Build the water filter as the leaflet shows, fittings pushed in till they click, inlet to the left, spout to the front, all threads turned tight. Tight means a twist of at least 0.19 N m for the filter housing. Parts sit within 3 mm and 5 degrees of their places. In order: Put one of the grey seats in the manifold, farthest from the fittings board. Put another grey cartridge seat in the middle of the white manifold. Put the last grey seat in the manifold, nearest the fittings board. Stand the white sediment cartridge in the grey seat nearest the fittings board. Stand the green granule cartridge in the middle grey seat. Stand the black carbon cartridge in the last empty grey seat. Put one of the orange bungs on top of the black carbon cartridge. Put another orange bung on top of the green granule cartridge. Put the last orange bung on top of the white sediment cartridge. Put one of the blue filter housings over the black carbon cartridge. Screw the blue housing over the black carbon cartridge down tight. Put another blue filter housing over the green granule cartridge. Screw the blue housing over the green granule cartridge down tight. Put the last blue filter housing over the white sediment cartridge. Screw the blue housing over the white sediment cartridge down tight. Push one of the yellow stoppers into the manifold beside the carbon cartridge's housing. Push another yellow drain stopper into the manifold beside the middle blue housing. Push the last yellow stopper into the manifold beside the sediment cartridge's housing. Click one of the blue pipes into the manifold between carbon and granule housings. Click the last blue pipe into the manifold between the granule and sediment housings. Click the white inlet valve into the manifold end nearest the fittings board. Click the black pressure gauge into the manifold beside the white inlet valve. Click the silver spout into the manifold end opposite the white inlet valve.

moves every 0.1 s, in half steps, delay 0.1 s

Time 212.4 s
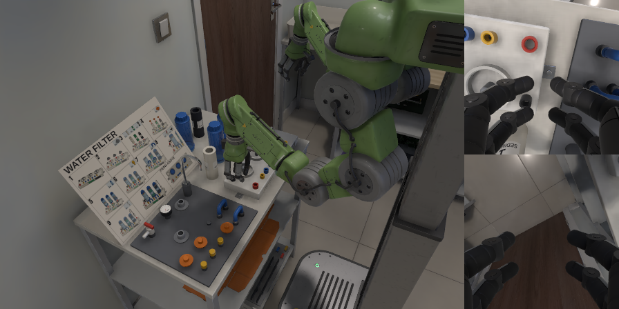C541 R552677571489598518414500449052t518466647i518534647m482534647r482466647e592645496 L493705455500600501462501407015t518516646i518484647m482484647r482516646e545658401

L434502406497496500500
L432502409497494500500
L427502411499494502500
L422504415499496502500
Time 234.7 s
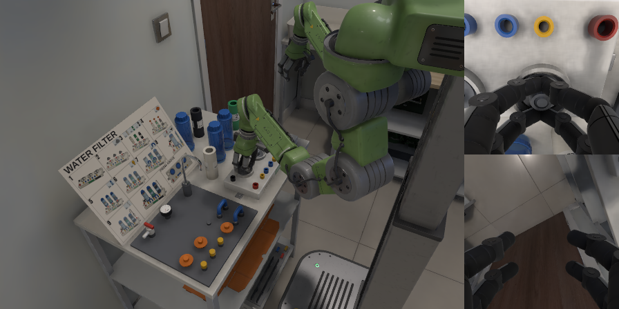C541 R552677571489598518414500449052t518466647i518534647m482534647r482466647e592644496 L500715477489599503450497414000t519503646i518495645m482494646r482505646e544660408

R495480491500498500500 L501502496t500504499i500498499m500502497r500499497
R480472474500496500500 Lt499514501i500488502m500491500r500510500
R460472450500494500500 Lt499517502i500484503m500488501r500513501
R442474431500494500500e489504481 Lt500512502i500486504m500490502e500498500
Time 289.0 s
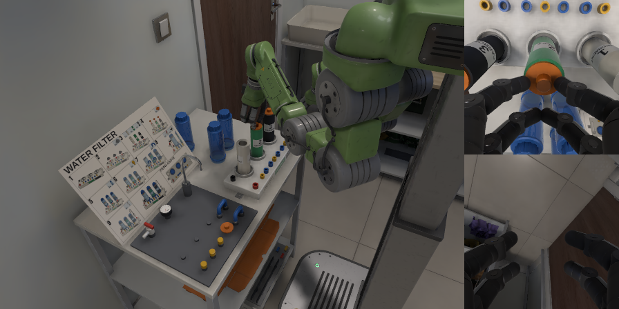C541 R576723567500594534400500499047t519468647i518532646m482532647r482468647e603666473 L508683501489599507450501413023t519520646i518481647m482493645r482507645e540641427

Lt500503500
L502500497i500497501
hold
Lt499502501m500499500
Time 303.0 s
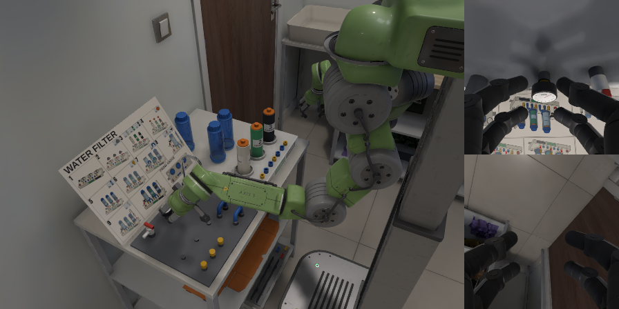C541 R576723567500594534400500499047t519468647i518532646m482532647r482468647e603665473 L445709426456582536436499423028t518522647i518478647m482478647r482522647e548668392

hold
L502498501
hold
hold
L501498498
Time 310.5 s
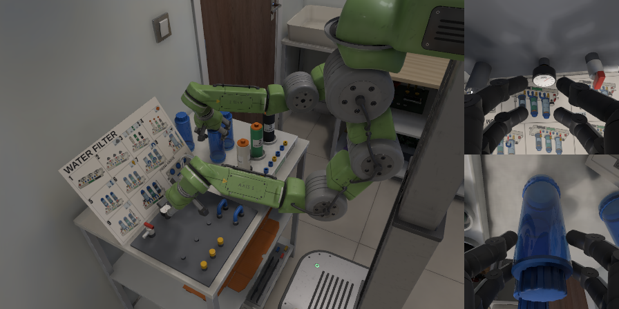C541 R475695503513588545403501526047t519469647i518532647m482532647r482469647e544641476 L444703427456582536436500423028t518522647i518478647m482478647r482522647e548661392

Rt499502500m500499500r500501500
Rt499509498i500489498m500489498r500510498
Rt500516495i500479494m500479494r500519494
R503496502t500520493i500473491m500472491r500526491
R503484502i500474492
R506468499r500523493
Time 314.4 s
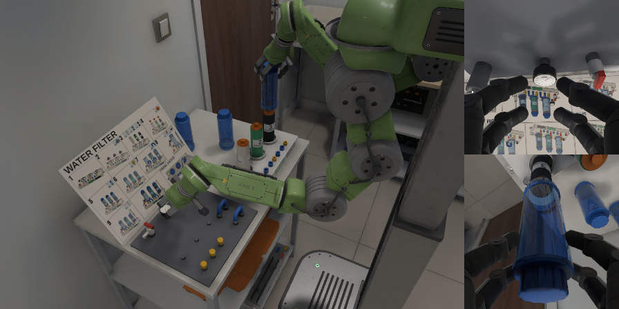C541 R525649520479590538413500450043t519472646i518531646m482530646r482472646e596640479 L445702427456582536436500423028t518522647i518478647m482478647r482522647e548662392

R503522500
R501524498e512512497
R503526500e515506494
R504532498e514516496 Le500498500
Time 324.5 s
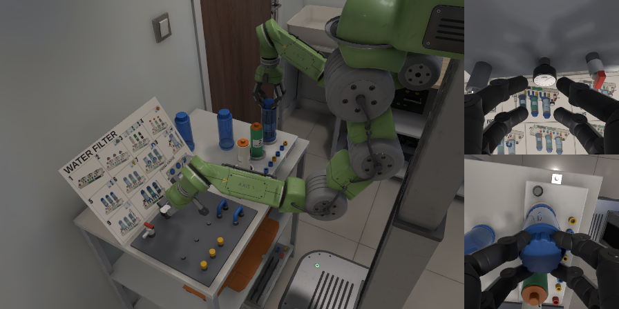C541 R524677520500600500588500453020t520483645i518518646m482515645r482484645e588640485 L445702427456582536436500423028t518522647i518478647m482478647r482522647e548661392

R503498500500616500500e499500502
R503498500500616500500e499498502
R503498500500616500500e499498502
R503498500500616500500e498500503
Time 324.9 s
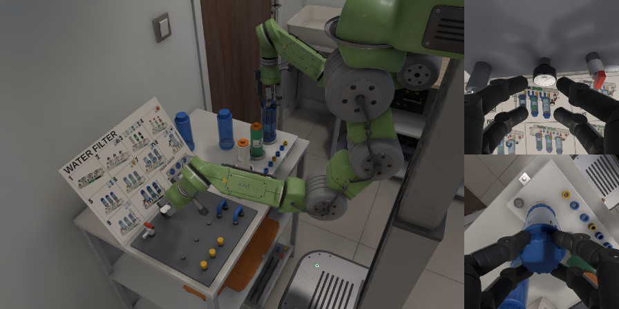C541 R524677520500600499522500402020t520483645i518518646m482515645r482484645e588640485 L444702427456582536436500423028t518522647i518478647m482478647r482522647e548661392

R503498500500616500500e498498503
R503498500500616500500e498498503
R503498500500616500500e498496503
R503498500498616499500e498498503
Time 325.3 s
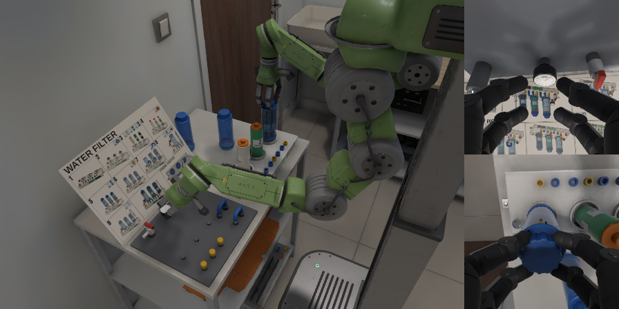C541 R524677520499600500441499420020t520483645i518518646m482515645r482484645e588640485 L445702427456582536436499423028t518522647i518478647m482478647r482522647e548661392

R503498500498616499500e498498503
R504498498500616500500e499498502
R504498498500616500500e499498502
R504498498500616500500e499498502
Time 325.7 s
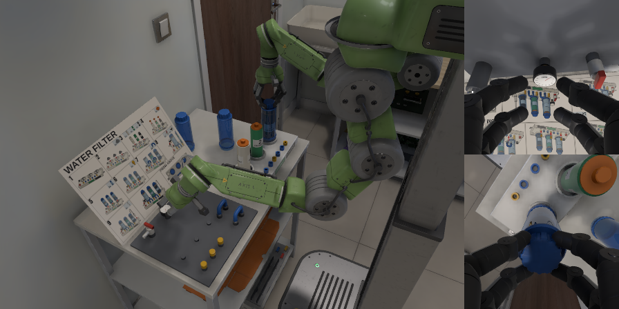C541 R524677520500600500400500492020t520483645i518518646m482515645r482484645e588640485 L445702427456582536436499423028t518522647i518478647m482478647r482522647e548661392

R502498497498616499500i501455469m501457470r501543470e499498502
R502498497499616502500i501455469m501457470r501543470e499498502
R502498497499616502500i501455470m501457471r501543470e499498502
R502498497499618502500i501455470m501457471r501543471
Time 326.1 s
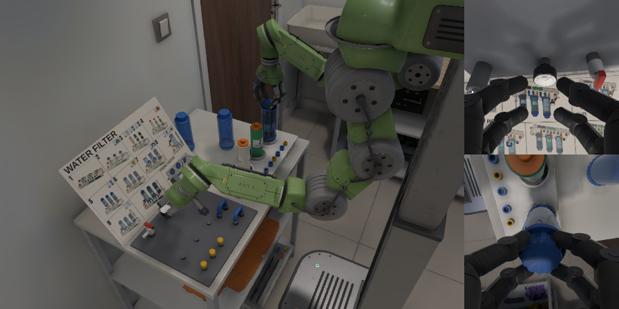C541 R525677520500600500436500577020t520483645i518518646m482515645r482484645e589640485 L445702427456582536436499423028t518522647i518478647m482478647r482522647e548661392

R501498498499608502500t498530483i501454469m501457470r501543470
R501498498499588502500i501455470m501457471r501543471
R501496498500558500500i501455470m501457471r501543471
R501496498500526500500i501455470m502457471r502543471
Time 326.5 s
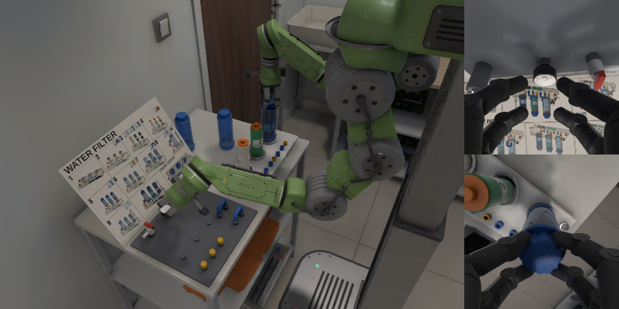C541 R525677520500600500492500600020t519482645i518518646m482515645r482484645e588643485 L445702427456582536436499423028t518522647i518478647m482478647r482522647e548661392

Ri502455469m502457470r502543470
R503496500499500502500i502455469m502457470r502543470
R501496498499500502500i502455470m502457471r502543471
Ri502455470m502457471r502543471
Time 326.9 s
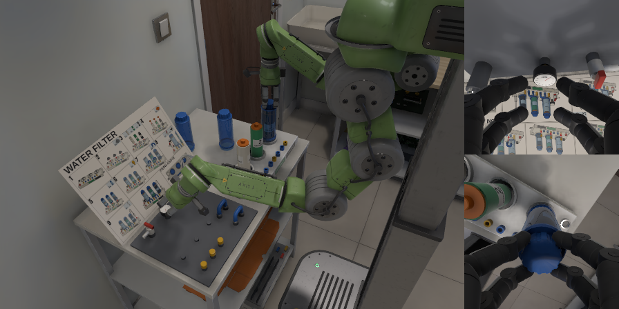C541 R525677520500600500499500600020t519483645i518518646m482515645r482484645e588643485 L445702427456582536436499423028t518522647i518478647m482478647r482522647e548661392

Ri502455470m502457471r502543471
Rt499517493i501474488m501476488r501525488
Rt500499500i500499500m500499500r500501500
R501496498499502502500i500501500m500501500r500499500
Rt500499500i500501500m500501500r500499500
R503498500500500500500t500499500i500501500m500501500r500499500
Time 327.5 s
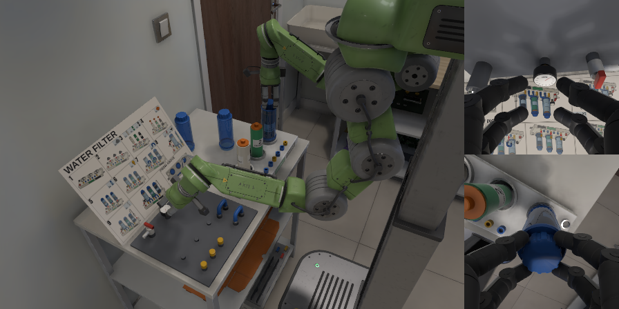C541 R525677520500600500500500600025t519480646i518521646m482518646r482482646e588643485 L445702427456582536436499423028t518522647i518478647m482478647r482522647e548661392

R503498500500496500500t500498500i500502500m500502500r500498500
R503498500500480500500t499494500i500505500m500508500r500493500
R502498501500456500500t499493500i500506500m500509500r500491500
R502498501502430501500t499497500i500504500r500494500
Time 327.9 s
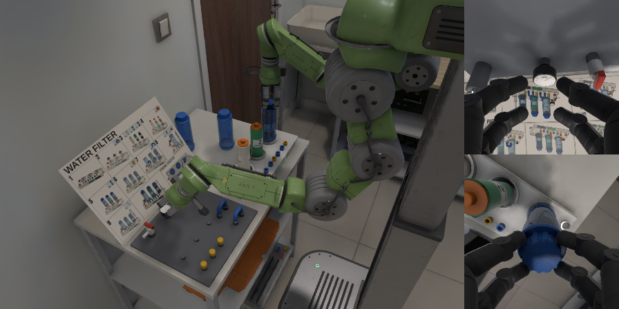C541 R525677520500600500484500599035t519474646i518525646m482524646r482476646e588642485 L445702427456582536436500423028t518522647i518478647m482478647r482522647e548661392

R501498498502404501500i500501500m500502500r500498500
R501498498500390500500e505474497 Le500502500
R500498500500386500500
R500498500502384501500t500500501e500490500
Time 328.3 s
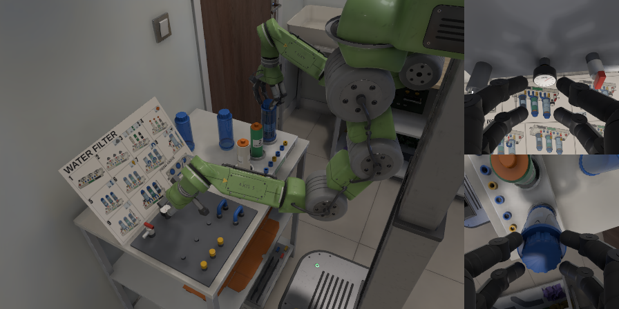C541 R525676520500600500427500568037t518474646i518527646m482527646r482473646e589639485 L445702427456582536436499423028t518522647i518478647m482478647r482522647e548662392

R500498500502384501500
R501498498500384500500e499496502
R503498500500384500500e499502502 Le500494500
R503500500502382501500
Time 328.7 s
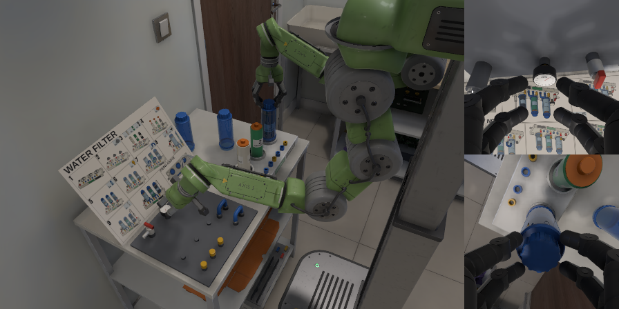C541 R524676520499600500402499478037t518474647i518526646m482527646r482474646e589637484 L445702427456582536436500423028t518522647i518478647m482478647r482522647e548662392

R501498498502384501500e497500500
R502500497501384498500e497504500
R501498498500384500500e497502500
R501498498500384500500e497500500
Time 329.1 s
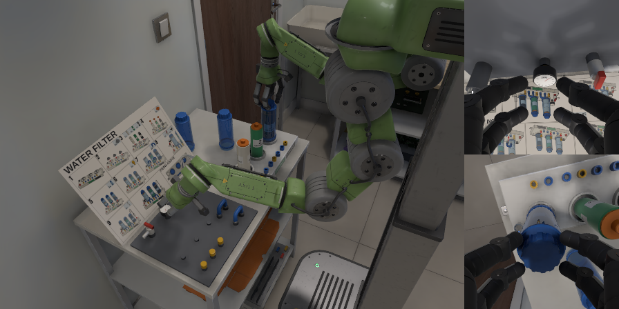C541 R524676520499600500444499417037t518474647i518526646m482527646r482474646e589637484 L445702427456582536436500423028t518522647i518478647m482478647r482522647e548662392

R501500498502384501500e500500500
R501498498502382501500e500500500
R504498498500384500500e500500500
R504500498500384500500e499500502
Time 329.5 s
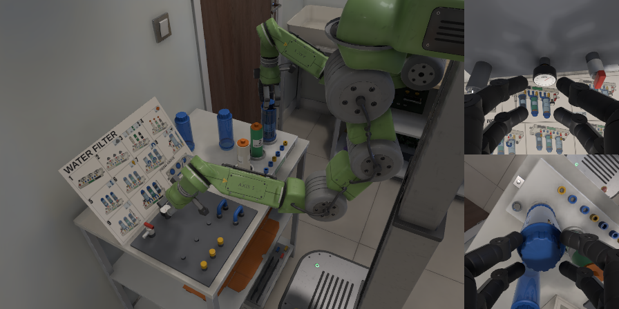C541 R524676520499600499526500403037t518474647i518526646m482527646r482474646e589637484 L445702427456582536436500423028t518522647i518478647m482478647r482522647e548662392

R503500500502384501500e501500498
R503498500502384501500e500500500
R504498498502382501500e500500500
R503498500502384501500e500500500
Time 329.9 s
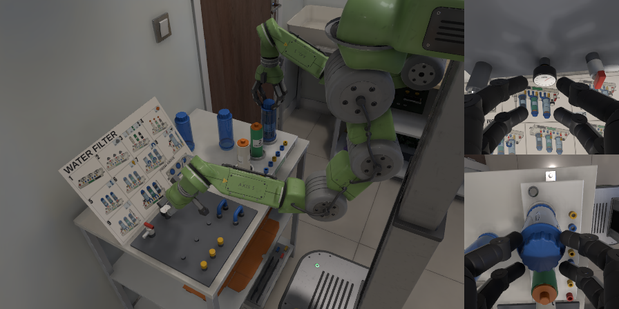C541 R524676520500600499590500457037t518474647i518526646m482527646r482474646e589637484 L445702427456582536436500423028t518522647i518478647m482478647r482522647e548662392

R503500500500384500500e500502500
R503500500500384500500e499502502
R503500500502382501500e500500500
R503498500502384501500e500500500
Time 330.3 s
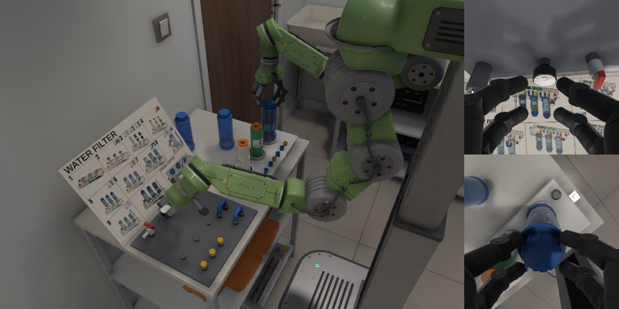C541 R525677520500600500587500550037t518474647i518526646m482527646r482474646e589637484 L445702427456582536436500423028t518522647i518478647m482478647r482522647e548662392

R503498500500384500500
R504498501500394500500e501490498
R503498502502412501500 Le500494500
R502500501502440501500e500500500
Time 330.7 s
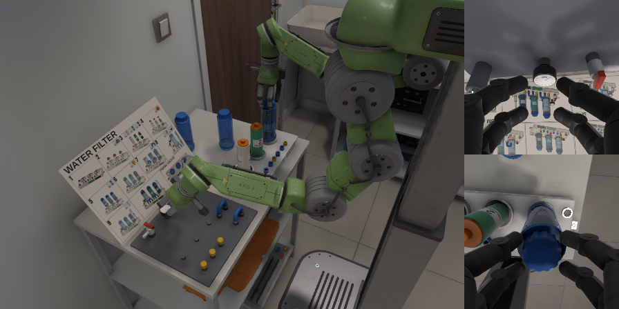C541 R525676520500600500527500596037t518474647i518526646m482527646r482474646e590635484 L445702427456582536436500423028t518522647i518478647m482478647r482522647e548662392

R501500498500472500500
hold
hold
hold
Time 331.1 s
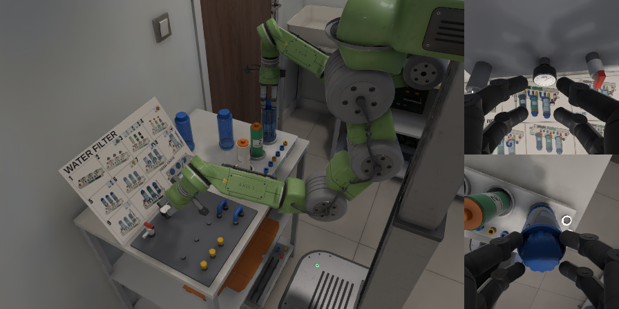C541 R525676520500600500515500599037t518474647i518526646m482527646r482474646e590635484 L445702427456582536436500423028t518522647i518478647m482478647r482522647e548662392

R503498500t500506500i500495500m500496500r500504500
hold
Rt500506500i500495500m500496500r500504500
Rt500501499i500495500m500496500r500504500
Ri500495500m500496500r500504500
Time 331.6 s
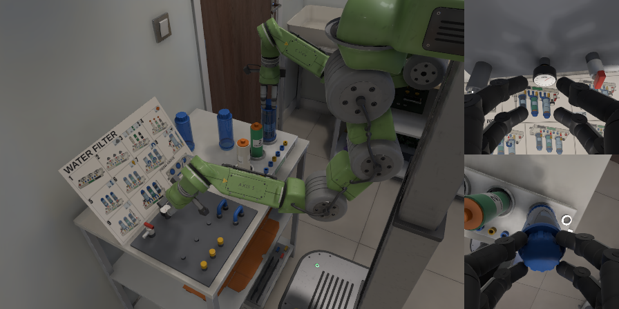C541 R525676520500600500515500599027t518479647i518522646m482523646r482477646e590635484 L445702427456582536436500423028t518522647i518478647m482478647r482522647e548662392

Ri500501500m500496501r500504501
Rm500496500r500504500
Rt500499500i500501500m500495500r500501500
Rt500501500i500498499m500498499r500502499
Rt500514495i500479492m500480491r500521491
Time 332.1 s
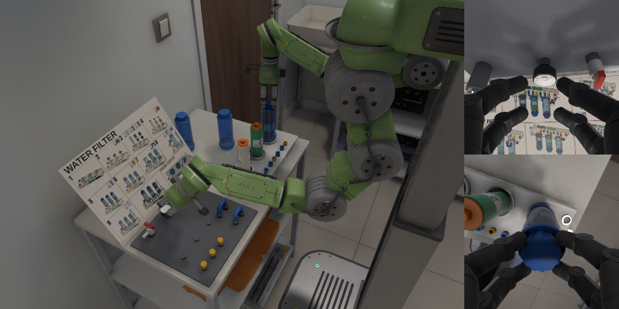C541 R525676520500600500516500599029t518478646i518522647m482518647r482481647e590635484 L445702427456582536436500423028t518522647i518478647m482478647r482522647e548662392

Rt500524490i500465483m500466482r500534482
Rt500524489i500465482m500466481r500534481
R501498498500516500500r500533482
R501498498500544500500t500525487i500463479m500464478r500537478
